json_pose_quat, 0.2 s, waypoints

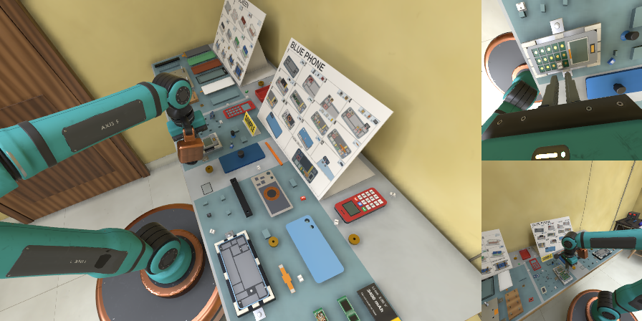R 243 261 62, 0 0 -100, 92 39 0, 14. Camera 496 -282 646, -13 62 -77, 99 2 -15
{"arm": {"position": [0.243, 0.261, 0.062], "rotation": [0.000, -0.552, -0.834, -0.001], "gripper": 0.014}}

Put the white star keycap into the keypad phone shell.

{"arm": {"position": [0.239, 0.265, 0.067], "rotation": [-0.001, -0.552, -0.834, 0.000]}}
